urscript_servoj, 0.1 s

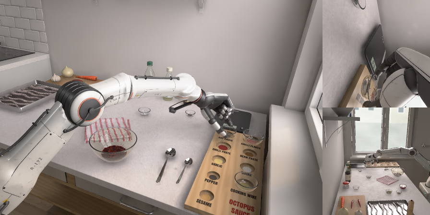R joints 18 45 58 -51 36 -16, 849 -380 50, 1 -71 -71, 100 0 1, 51, tips 22 16 177, 21 117 178, 9 61 101, -14 58 88, -31 56 79. Torso joints 285. Base. Camera -87 -526 568, 81 40 -44, 46 -88 5
servoj([0.3170, 0.7774, 1.0077, -0.8959, 0.6300, -0.2733])
rq_move(159)
set_thumb([0.022, 0.016, 0.177])
set_index([0.021, 0.117, 0.178])
set_middle([0.009, 0.061, 0.101])
set_ring([-0.014, 0.058, 0.088])
set_little([-0.031, 0.056, 0.079])
set_torso([0.285])
set_base([0.000, 0.000, 0.0000])

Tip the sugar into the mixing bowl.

servoj([0.2925, 0.7503, 1.0185, -0.9106, 0.6622, -0.2698])
rq_move(165)
set_thumb([0.022, 0.020, 0.177])
set_index([0.021, 0.114, 0.178])
set_middle([0.009, 0.062, 0.105])
set_ring([-0.014, 0.057, 0.094])
set_little([-0.030, 0.055, 0.085])
set_base([0.000, 0.000, 0.0001])
